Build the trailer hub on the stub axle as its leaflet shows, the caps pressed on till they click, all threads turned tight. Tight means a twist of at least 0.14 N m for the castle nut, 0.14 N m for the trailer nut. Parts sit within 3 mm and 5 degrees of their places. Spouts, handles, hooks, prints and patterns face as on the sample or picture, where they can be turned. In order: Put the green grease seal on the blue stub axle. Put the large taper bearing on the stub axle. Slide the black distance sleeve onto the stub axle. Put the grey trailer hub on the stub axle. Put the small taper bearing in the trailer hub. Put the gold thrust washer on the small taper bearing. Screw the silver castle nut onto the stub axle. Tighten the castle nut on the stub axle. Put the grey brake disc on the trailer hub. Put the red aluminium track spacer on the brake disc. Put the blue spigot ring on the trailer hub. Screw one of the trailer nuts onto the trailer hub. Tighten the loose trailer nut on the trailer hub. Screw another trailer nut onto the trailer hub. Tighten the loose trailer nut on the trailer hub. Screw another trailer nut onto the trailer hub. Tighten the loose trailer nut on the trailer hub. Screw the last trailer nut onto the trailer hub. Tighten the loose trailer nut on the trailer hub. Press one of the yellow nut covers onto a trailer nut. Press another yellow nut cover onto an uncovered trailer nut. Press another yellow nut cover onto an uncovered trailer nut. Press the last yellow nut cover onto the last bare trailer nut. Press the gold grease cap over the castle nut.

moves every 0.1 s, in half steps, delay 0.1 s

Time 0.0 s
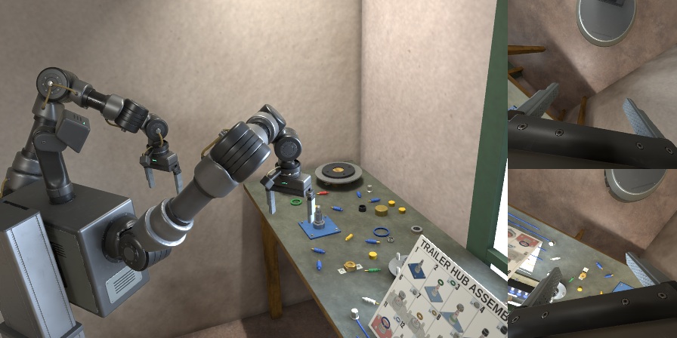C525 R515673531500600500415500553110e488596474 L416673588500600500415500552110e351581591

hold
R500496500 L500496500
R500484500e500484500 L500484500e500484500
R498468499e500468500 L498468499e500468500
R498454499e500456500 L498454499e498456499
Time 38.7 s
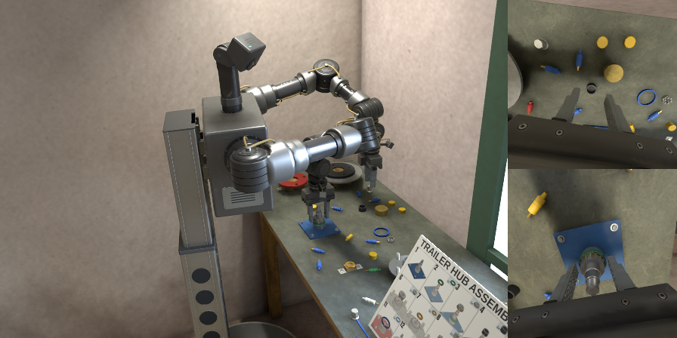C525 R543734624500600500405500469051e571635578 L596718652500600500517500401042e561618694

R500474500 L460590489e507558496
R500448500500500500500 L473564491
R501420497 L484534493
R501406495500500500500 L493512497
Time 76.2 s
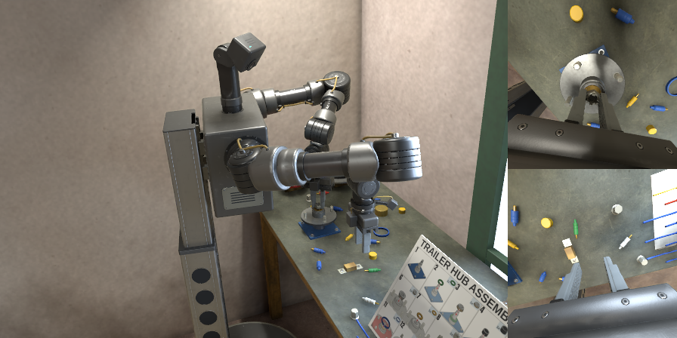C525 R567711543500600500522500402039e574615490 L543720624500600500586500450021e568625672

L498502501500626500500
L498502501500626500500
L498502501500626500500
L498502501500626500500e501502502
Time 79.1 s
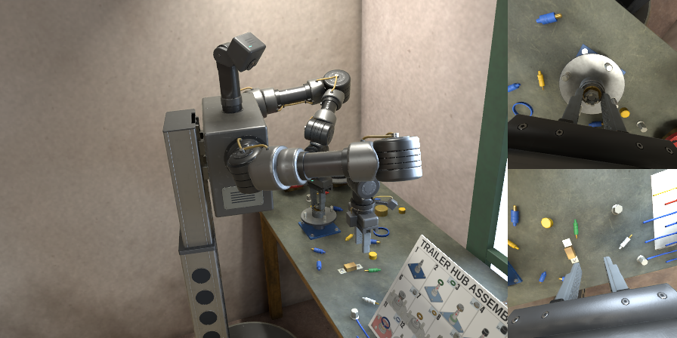C525 R567711543500600500522500402039e574615490 L543721624500600500434500575031e568623671

L500498500500378500500
L500500500500380500500e500496500
L500500500500378500500
L500500500500378500500
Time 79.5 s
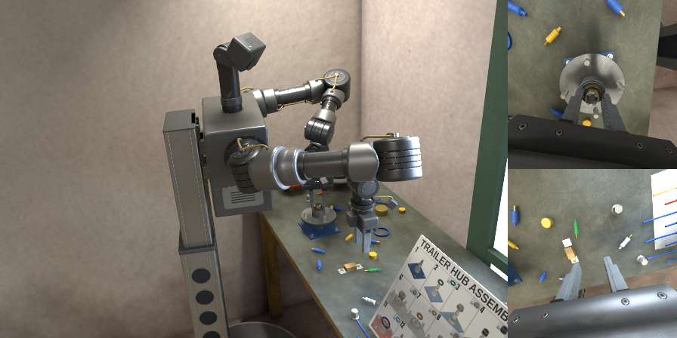C525 R567711543500600500522500402039e574615490 L543721624500600500400500497031e568623671

L500500500500378500500e500496500
L498500501500378500500
L500500500500378500500
L500500500500378500500
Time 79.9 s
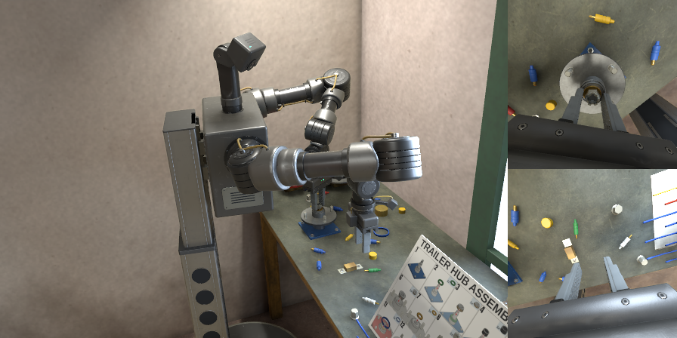C525 R567711543500600500522500402039e574615490 L543721624500600500438500422031e568622671

L500500500500378500500e499496494
L498500501500378500500
L500500500500378500500
L500500500500376500500
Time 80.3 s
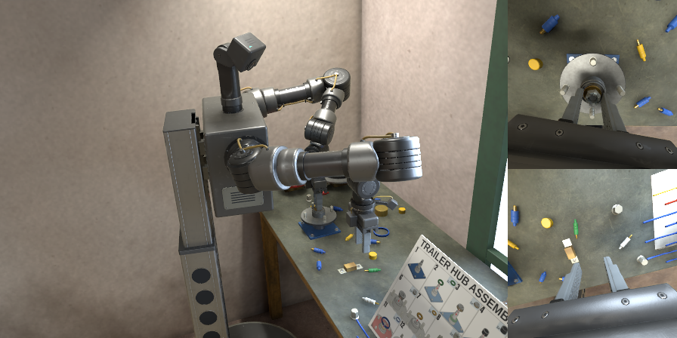C525 R567711543500600500522500402039e574615490 L543721624500600500519500402031e568622671

L500500500500376500500e499492491
L498500501501376502500
L500498500501380502500
L499500498500378500500
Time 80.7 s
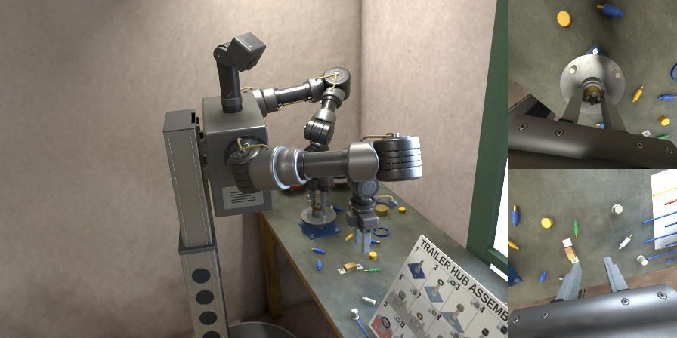C525 R567711543500600500522500402039e574615490 L543721624500600500588500452031e568621670

L500500500500378500500
L498500501500386500500e500498500
L500500500500424500500
L500500500500468500483
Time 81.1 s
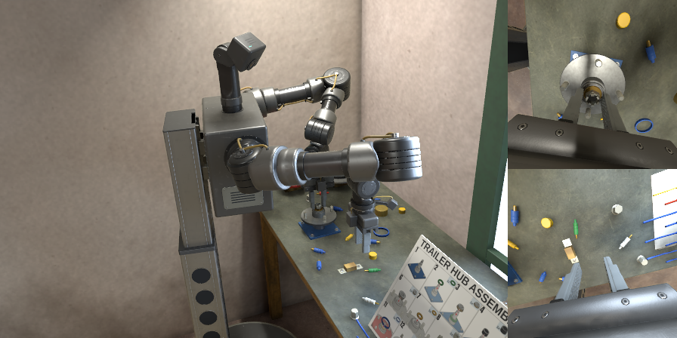C525 R567711543500600500522500402039e574615490 L543721624500600500594500534031e568621670

hold
L500500500500510500500
L500500500500550500500
L499500498500594500500e501496497
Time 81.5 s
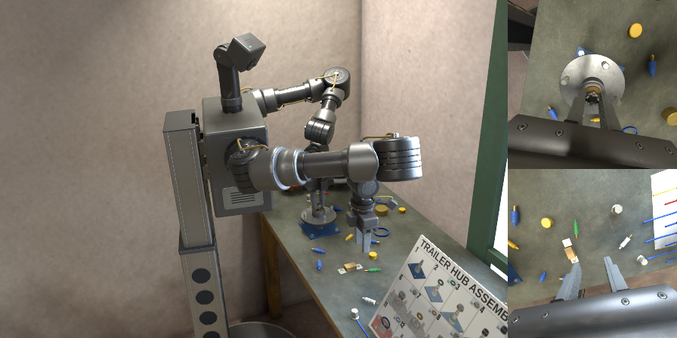C525 R567711543500600500522500402039e574615490 L543721624500600500589500545021e568621670

L499500498500618500500
L497500499500624500493
L497500499500626500500
L497500499500626500500
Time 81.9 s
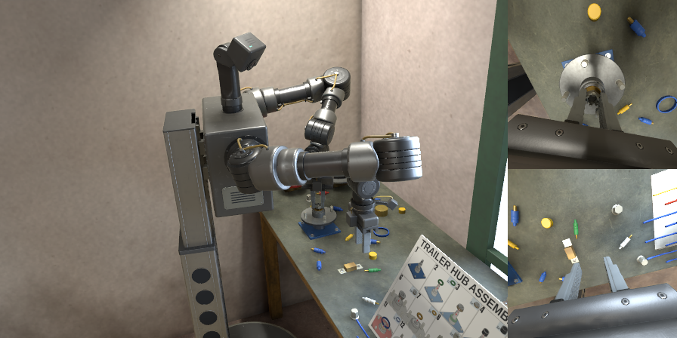C525 R567711543500600500522500402039e574615490 L543721624500600500596500472021e568621670

L497500499500624500500e501500502
L497500499500624500500
L497500499500626500500
L496500500500624500500e501500502
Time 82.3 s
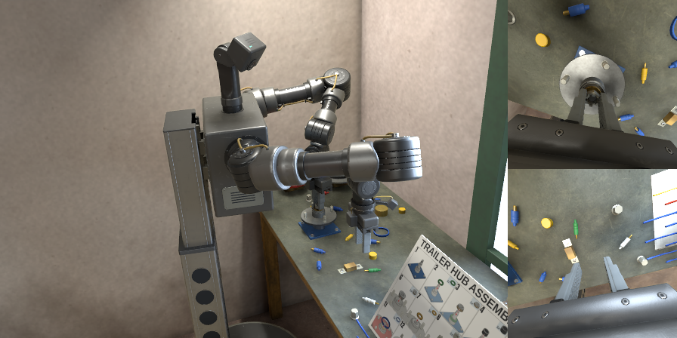C525 R567711543500600500522500402039e574615490 L543721624500600500539500408021e568621670

L496500500500626500500
L497500502500624500500
L497500502500624500500
L497500502500624500500e499502498
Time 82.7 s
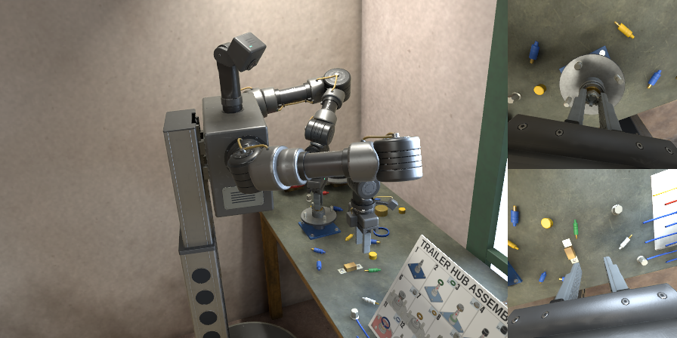C525 R567711543500600500522500402039e574615490 L543721624500600500453500412021e568622670

L497500502500626500500
L497500502500626500500
L497500502500624500500e500502504
L498500504500624500500
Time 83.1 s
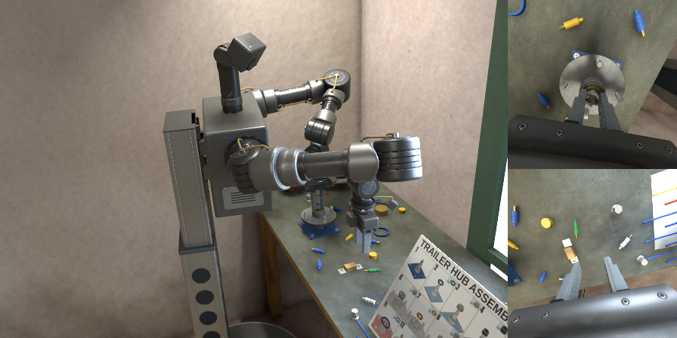C525 R567711543500600500522500402039e574615490 L543721624500600500402500481021e568623671

L498500504500624500500
L499500503500626500500e499500498
L499500503500626500500
L499500503500626500500
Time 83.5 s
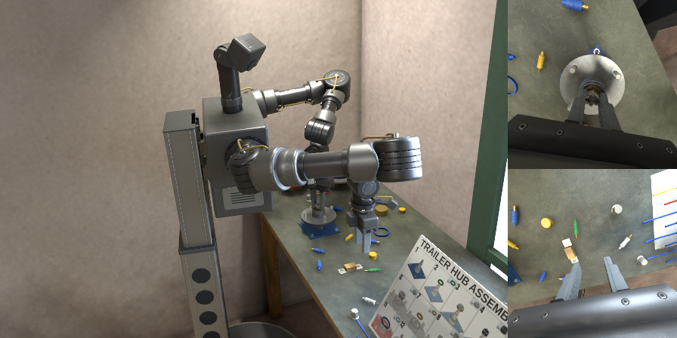C525 R567711543500600500522500402039e574615490 L543721624500600500423500564021e568623671

L499500503500624500500
L499500503500616500500e499500498
L499500503500576500500
L500500500500532500500
